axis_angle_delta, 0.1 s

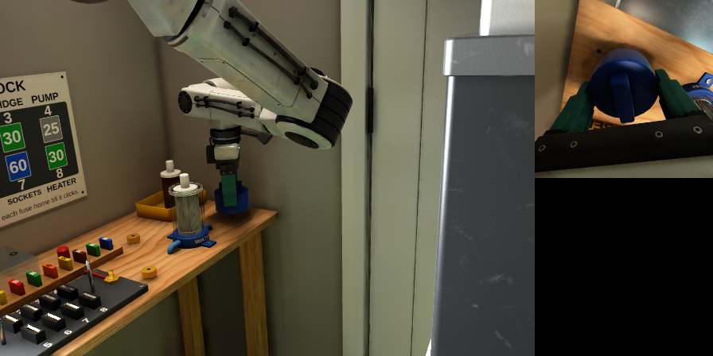R 507 -469 63, 0 0 -100, -50 87 0, 77. Base. Camera -60 367 405, 47 -83 -29, -88 -48 -5

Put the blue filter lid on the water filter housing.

position: 0.0 0.0 5.4; rotation: 0.06 -0.01 1.00 8.5; gripper: 6.7
base: 0.0 0.0 0.0
